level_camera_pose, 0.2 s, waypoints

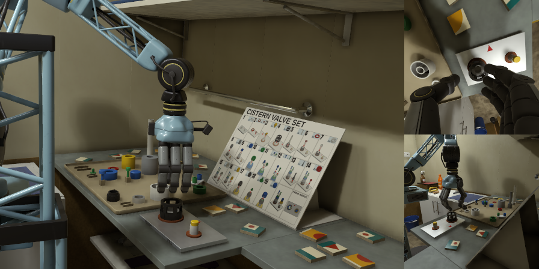R -59 338 1078, 0 100 -1, 21 -1 -98, 51, tips 0 -39 176, 30 36 178, 0 36 178, -30 36 178. Base. Camera 447, 1 19 98, 100 -6 0
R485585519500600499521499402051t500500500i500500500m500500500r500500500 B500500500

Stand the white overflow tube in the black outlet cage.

R483581531500600498529498404038t500514496i500493498m500493498r500493498
